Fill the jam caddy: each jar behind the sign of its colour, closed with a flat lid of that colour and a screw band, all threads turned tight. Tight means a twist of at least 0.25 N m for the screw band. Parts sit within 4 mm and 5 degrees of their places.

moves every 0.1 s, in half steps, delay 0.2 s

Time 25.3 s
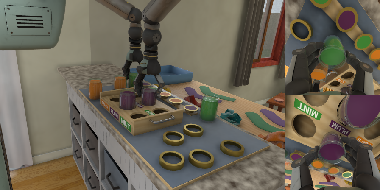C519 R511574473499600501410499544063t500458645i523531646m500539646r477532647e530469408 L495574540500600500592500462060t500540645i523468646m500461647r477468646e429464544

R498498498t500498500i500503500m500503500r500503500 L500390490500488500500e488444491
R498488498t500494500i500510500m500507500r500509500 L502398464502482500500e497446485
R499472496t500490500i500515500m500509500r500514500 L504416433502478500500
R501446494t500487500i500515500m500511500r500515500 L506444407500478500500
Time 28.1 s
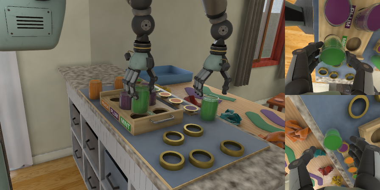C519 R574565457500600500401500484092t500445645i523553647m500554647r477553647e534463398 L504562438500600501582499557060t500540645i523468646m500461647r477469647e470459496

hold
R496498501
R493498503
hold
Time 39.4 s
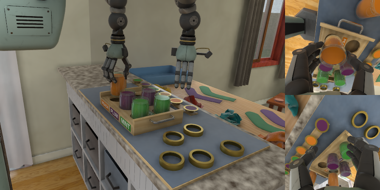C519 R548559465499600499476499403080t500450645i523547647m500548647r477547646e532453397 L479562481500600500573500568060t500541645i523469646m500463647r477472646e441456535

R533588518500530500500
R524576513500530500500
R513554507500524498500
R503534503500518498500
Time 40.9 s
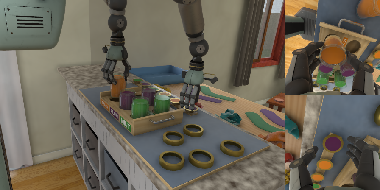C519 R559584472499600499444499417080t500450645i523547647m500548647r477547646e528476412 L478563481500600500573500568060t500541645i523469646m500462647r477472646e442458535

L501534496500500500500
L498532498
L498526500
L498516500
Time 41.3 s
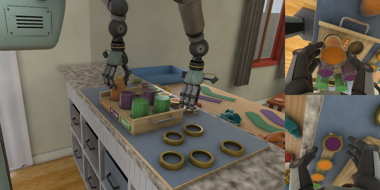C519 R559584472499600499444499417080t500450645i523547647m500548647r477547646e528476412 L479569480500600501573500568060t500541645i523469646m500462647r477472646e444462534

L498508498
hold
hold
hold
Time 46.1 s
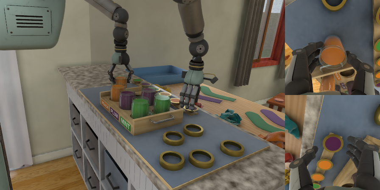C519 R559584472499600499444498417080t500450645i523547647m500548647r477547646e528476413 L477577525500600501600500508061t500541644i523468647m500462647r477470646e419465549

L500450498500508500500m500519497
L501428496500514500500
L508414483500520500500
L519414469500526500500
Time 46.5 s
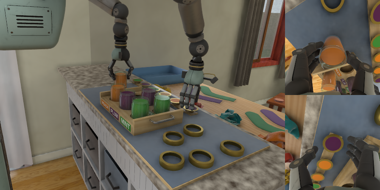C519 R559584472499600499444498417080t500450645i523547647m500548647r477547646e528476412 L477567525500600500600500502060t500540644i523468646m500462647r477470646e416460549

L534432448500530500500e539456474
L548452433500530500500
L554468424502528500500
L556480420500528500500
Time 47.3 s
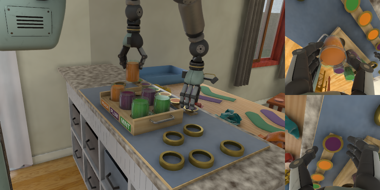C519 R559584472499600499444498417080t500450645i523547647m500548647r477547646e529476412 L496553499500600501592501461060t500540644i523468647m500462647r477470646e439451535

L510540482500524498500e528522484
L499526494498518500500e514512491
L498508498e505506497
L496500499500502498500
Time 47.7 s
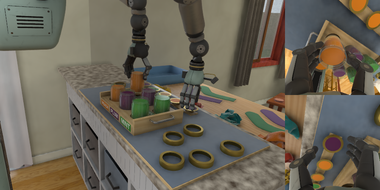C519 R559584472499600499444499417080t500450645i523547647m500548647r477547646e528476412 L500562494500600501584501446060t500540644i523468647m500462647r477470646e445454531

hold
hold
hold
hold
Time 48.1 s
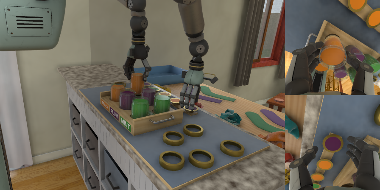C519 R559584472499600499444499417080t500450645i523547647m500548647r477547646e529476412 L500563494501600501583500444060t500540644i523468647m500462647r477470646e445455531

hold
hold
hold
L496496499
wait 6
L497506495
L495518495500500502500
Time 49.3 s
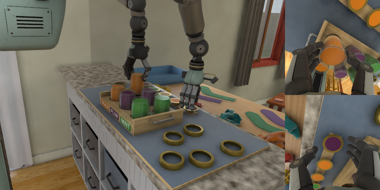C519 R559584472499600499444499417080t500450645i523547647m500548647r477547646e529476412 L499563494501600500583500444060t500540644i523468647m500462647r477470646e445455531

L497530495
L498536498
L498534498
L497528497
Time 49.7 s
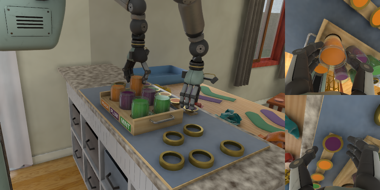C519 R559584472499600499444499417080t500450645i523547647m500548647r477547646e529476412 L499568494500600500583500444060t500540644i523468647m500462647r477470646e447459531

L497516497
L498508498
hold
hold
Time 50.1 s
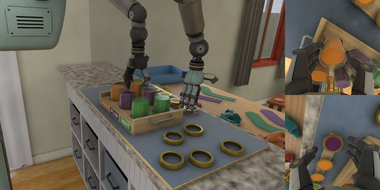C519 R559584472499600499444499417080t500450645i523547647m500548647r477547646e529476412 L499574494500600500583501444060t500540644i523468647m500462647r477470646e448462530

L498498500
hold
R498500498t500502500i500498500m500498500r500498500 L498500500t500476495i500514497m500514498r500512498
R497512497t500505500i500495500m500495500r500495500 Lt500492499i500505499m500505499r500504499
R497524495t500508500i500491500m500491500r500491500 L498502500t500501500i500499500m500499500r500499500
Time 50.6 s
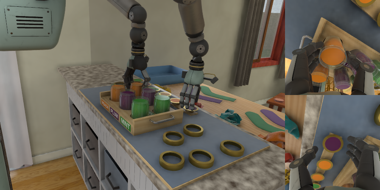C519 R559584472499600499444499417080t500451645i523547647m500548647r477547646e528476412 L499574494500600500583500444060t500540644i523468647m500462647r477470646e448462530

R497524495t500511500i500489500m500489500r500489500
R498514498500500502500t500509500i500495500m500495500r500495500e492528510 Li500499500m500499500
R498504500t500504500i500495500m500495500r500495500 Lt500501500r500499500
Rt500501500i500499500m500499500r500499500 Lt500502500i500497500m500497500r500497500
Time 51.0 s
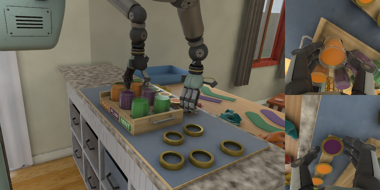C519 R559588471499600499444498417063t500459645i523538647m500539647r477538647e528479413 L499575494500600500583500444064t500542644i523467647m500460646r477468646e448462530

Rm500498500 L498488498t500506500i500491500m500494500r500491500
Rt500502500i500499500m500497500r500499500 L498474498t500511500i500486500m500491500r500482500
L498450500t500508500i500489500m500493500r500486500
L499432506t500503500m500497500r500493500
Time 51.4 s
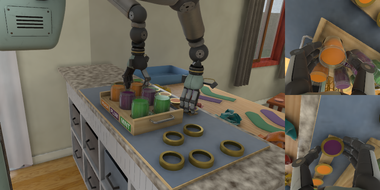C519 R559588471498600498444498417062t500460645i523536647m500539647r477536647e528481413 L499572494500600500583500444075t500548645i523459647m500455647r477460647e448461530

L503424525500492500500t500499500
Rm500496500 L508426547500484500500m500501500
R497488497 L511452570500476500500
R494474499 L516482585500470500500e481496514
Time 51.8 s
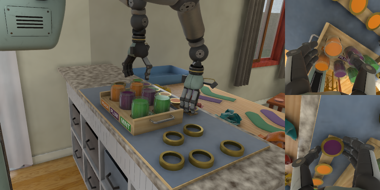C519 R559588471498600499444498417061t500460645i523536647m500539647r477535647e528481413 L500557499500600500586500449081t500550645i523453647m500452647r477453647e442453533

R484452497500498498500 L517516590500468502500e494512509
R473434492 L518538586502468502500e502532509
R463418490500496500500 L515548581502466500500e507542508
R456412488500494502500 L515548581502466500500
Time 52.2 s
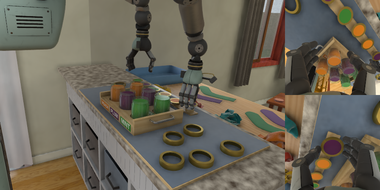C519 R556579471499600499445499416061t500460645i523536647m500538647r477535647e530474409 L504559518499600500596501470080t500550645i523453647m500452647r477453647e439455536

R443414489e503436478 L514548583502466500500
R433424487498496500500e500444480 L514548583500466500500
R420450482498494500500e502466480 L514548583500468500500
R405474483500494502500e503484484 L515550579502468500500
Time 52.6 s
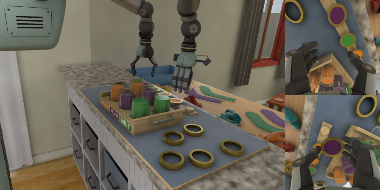C519 R545561469499600499448498415061t500460645i523536647m500538647r477535647e532460402 L508570537498600499600502496080t500550645i523453647m500452647r477453647e441464536

R400492480500494502500e502494492 L514548567502468500500
R400496480500494502500 L510542556502468498500
R398500480500496502500 L506532538502472498500
R398502482500496502500 L502520519500480500500
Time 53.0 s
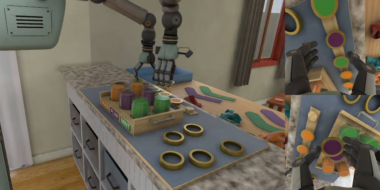C519 R527558466499600498452498412061t500460645i523536647m500538647r477535647e533457399 L510579551498600499598503517080t500550645i523453647m500452647r477453647e445472534

R396502481500494500500 L499508506500490500500
R402502480500494500500e485492530
R412502483500494502500e483486531
R425504486500494502500e488500526
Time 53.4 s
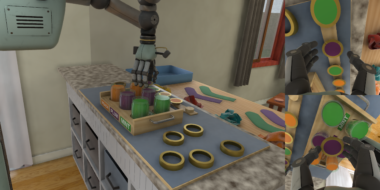C519 R502559462499600499456498410061t500460645i523536647m500538647r477535647e532457402 L511583555498600499596502529080t500550645i523453647m500452647r477453647e448478532

R447508488
R469508493500498500500
R487504495500498500500 L499498496
hold
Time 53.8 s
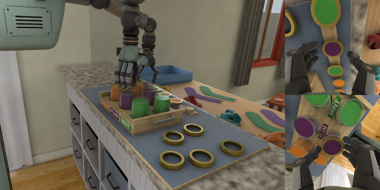C519 R490560460499600498458498409061t500460645i523536647m500538647r477535647e530457406 L511583555498600499596502529080t500550645i523453647m500452647r477453647e448478532

hold
R498500498
hold
hold
hold
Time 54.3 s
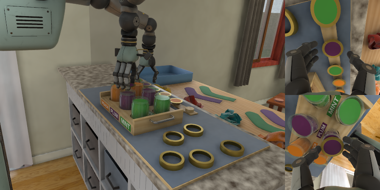C519 R489560460499600498459498409061t500460645i523536647m500538647r477535647e529457407 L511583555498600499596502529080t500550645i523453647m500452647r477453647e448478532

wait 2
R498508500 L498512498t500496500i500504500m500504500r500504500
R500518500 L498522500t500493500i500507500m500507500r500507500
R500524500 L498522500t500490500i500510500m500510500r500510500
R500522500 L498512500502500498500t500490500i500505500m500510500r500505500e505524495
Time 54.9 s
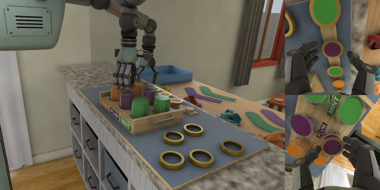C519 R489562460499600498459498409061t500460645i523536647m500538647r477535647e529458407 L511585555498600499596502529076t500549645i523454647m500454647r477454647e448479531

R498516498 Lt500496500i500505500m500505500r500505500
R497508497 Lt500500501i500505500m500501500r500505500
R497502497 Lt500499500i500501500m500501500r500501500
Lt500498500
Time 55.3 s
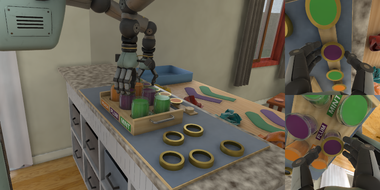C519 R490566460499600498459498409061t500460645i523536647m500538647r477535647e529462408 L511588556498600500596502529062t500542645i523463647m500462647r477463647e448482531

Lt500496500i500499500m500502500r500499500
Lt500497500
hold
Li500501500m500503500r500501500
L497498495
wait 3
R498500498t500501500m500498500
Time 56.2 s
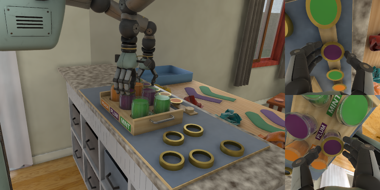C519 R489566460499600498459498409061t500460645i523536647m500538647r477535647e529462408 L511588555498600500596501529061t500541645i523464647m500462647r477464647e448482531

R498502498t500501500m500499500 L497496495
Rt500499500i500501500m500501500r500501500 L497486495
R498498498 L498472491
R500488498t500498500i500502500m500501500r500502500 L499452475500498500500
R503474497t500498500i500502500m500502500r500502500 L499436457500494500500
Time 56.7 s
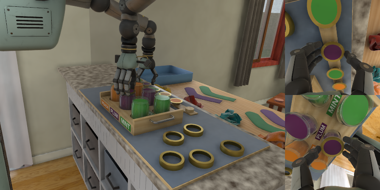C519 R489567460499600498459498409063t500459645i523536647m500540647r477536647e529462408 L511585555498600500596502529061t500541645i523464647m500462647r477464647e448480532

R513454497500504500500t500495500i500506500m500505500r500506500 L499434432500492500500
R529440498500506500500t500492500i500510500m500508500r500511500 L497440413500492500500
R560448499500508500500i500509500 L499442403500492500500
R582464500502512500500t500496500i500506500 L501444404500490502500
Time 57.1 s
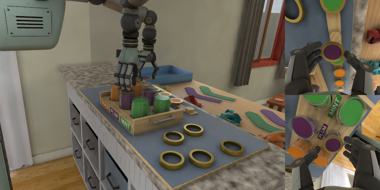C519 R493558460499600498457498410072t500455645i523541647m500544647r477541647e530456405 L511573542499600500594501534061t500541645i523464647m500462647r477464647e443472536

R596480501502514500500e513486460 L501446402500490502500e512458484
R600492502500512498500 L501448402500492500500e517452479
R600498500500512498500 L500462400500492500500e523456472
R598498501500512498500 L499478393498490502500e530476468
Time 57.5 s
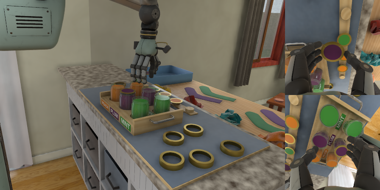C519 R513553461499600499449498414079t500451645i523547647m500548647r477547647e533453396 L512561521499600500591501540061t500541645i523464647m500462647r477464647e444463534

R598498501500512498500 L497488393500490502500
R600500502500514498500 L499496391500490500500
R600504502502514498500 L499498391498490500500e538496459
R598506503502512498500 L499500393498490500500e539486451
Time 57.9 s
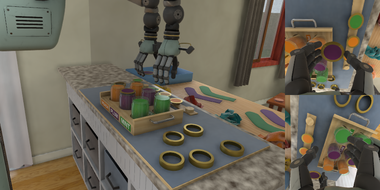C519 R532553461499600499442499419079t500451645i523547647m500548647r477547647e534454393 L512558500498600500589501546061t500541645i523464647m500462647r477464647e449459529

R598506503500512498500 L499500403500492500500
R596506501500512498500 L498502418500492500500
R585506502500512498500 L498504444498492500500
R571508503500512498500 L499508469498494500500
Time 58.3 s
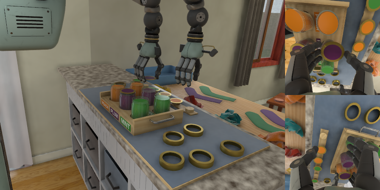C519 R554555462499600500434499425079t500451645i523547647m500548647r477547647e534456394 L513559478498600500585501552061t500541645i523464647m500462647r477464647e457458520

R548508504500510498500 L497504487
R528506502500508498500 L497500497
R508502500
R500498498500502498500
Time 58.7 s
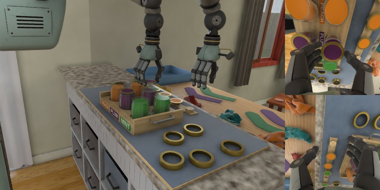C519 R569557462499600500428499430079t500451645i523547647m500548647r477547647e533460400 L513560472498600499583502555061t500541645i523464647m500462647r477464647e460460516

R497498497
L498498500
hold
hold
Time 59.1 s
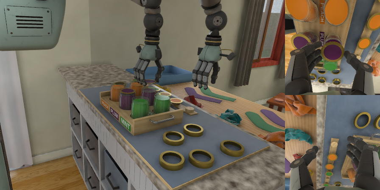C519 R570557462500600500427500431079t500451645i523547647m500548647r477547647e533461401 L513560472499600499583502555061t500541645i523464647m500462647r477464647e460460516

L498498502
R496498501 L497500503
hold
hold
hold
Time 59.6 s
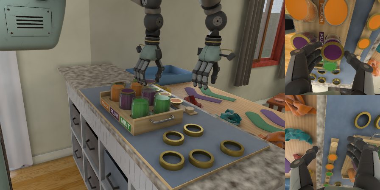C519 R569558462500600500427500431079t500451645i523547647m500548647r477547647e533461401 L513560473499600499583502555061t500541645i523464647m500462647r477464647e460460516

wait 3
L497508497
L497520495
L497526495
L498524498
L498518500
